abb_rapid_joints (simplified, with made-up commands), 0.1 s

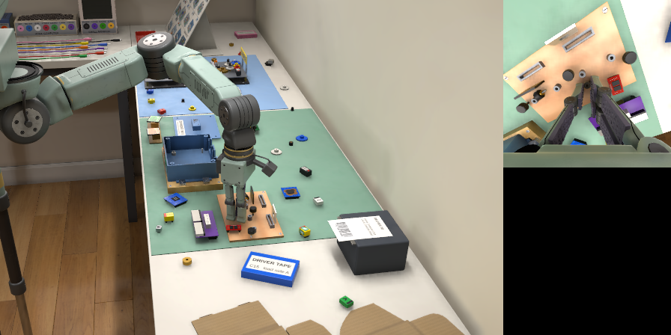R joints -27 104 92 98 76 85 -42, 706 -203 808, 0 0 -100, -48 -88 0, 11. Torso joints 567. Base. Camera 521 -1390 1578, 16 86 -48, 99 -17 2
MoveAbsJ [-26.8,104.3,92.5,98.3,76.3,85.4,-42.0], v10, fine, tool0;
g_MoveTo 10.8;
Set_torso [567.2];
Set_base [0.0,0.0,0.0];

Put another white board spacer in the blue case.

MoveAbsJ [-26.8,105.0,91.7,98.0,75.5,86.1,-41.9], v40, fine, tool0;
g_MoveTo 8.2;
Set_base [0.2,0.1,0.0];
